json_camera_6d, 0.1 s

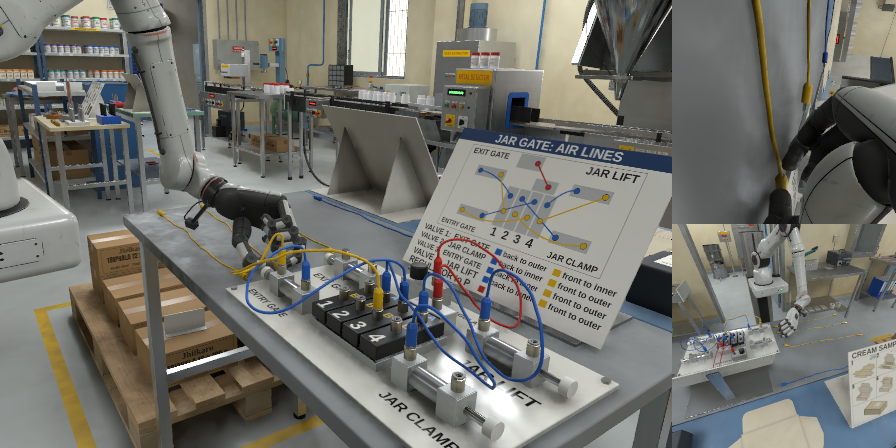R -111 85 1028, 36 77 -53, 89 -11 44, 11, tips 24 44 155, 25 90 157, 9 62 105, -14 57 94, -30 55 84. Base. Camera 390, 2 -96 -29
{"arm": {"position": [-0.111, 0.085, 1.028], "rotation": [-0.275, 0.628, 0.728, 0.893, -0.114, 0.436], "gripper": 0.011, "thumb": [0.024, 0.044, 0.155], "index": [0.025, 0.090, 0.157], "middle": [0.009, 0.062, 0.105], "ring": [-0.014, 0.057, 0.094], "little": [-0.030, 0.055, 0.084]}, "base": [0.000, 0.000, 0.000]}

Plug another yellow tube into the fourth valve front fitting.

{"arm": {"position": [-0.107, 0.088, 1.023], "rotation": [-0.275, 0.628, 0.728, 0.892, -0.115, 0.436], "gripper": 0.011, "thumb": [0.024, 0.043, 0.155], "index": [0.025, 0.090, 0.157], "middle": [0.009, 0.062, 0.106], "ring": [-0.014, 0.058, 0.093], "little": [-0.030, 0.056, 0.084]}, "base": [0.000, 0.000, 0.000]}
